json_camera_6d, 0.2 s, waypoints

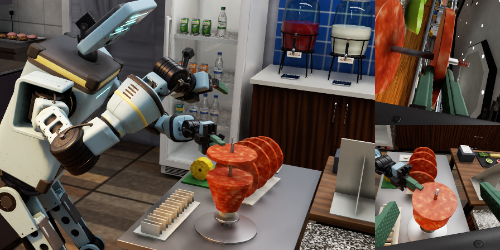R 54 -89 1467, 48 20 86, 88 -19 -44, 110. L 116 75 1728, 45 29 -84, 5 -95 -31, 13. Base. Camera 869, 5 -95 -30
{"right": {"position": [0.054, -0.089, 1.467], "rotation": [-0.073, -0.961, 0.267, 0.876, -0.190, -0.443], "gripper": 0.110}, "left": {"position": [0.116, 0.075, 1.728], "rotation": [0.890, -0.099, 0.446, 0.048, -0.950, -0.307], "gripper": 0.013}, "base": [0.000, 0.000, 0.000]}

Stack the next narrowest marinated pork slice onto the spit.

{"right": {"position": [0.054, -0.089, 1.467], "rotation": [-0.074, -0.961, 0.267, 0.876, -0.190, -0.443], "gripper": 0.110}, "left": {"position": [0.114, 0.115, 1.741], "rotation": [0.889, -0.100, 0.446, 0.046, -0.952, -0.303], "gripper": 0.000}, "base": [0.000, 0.000, 0.000]}
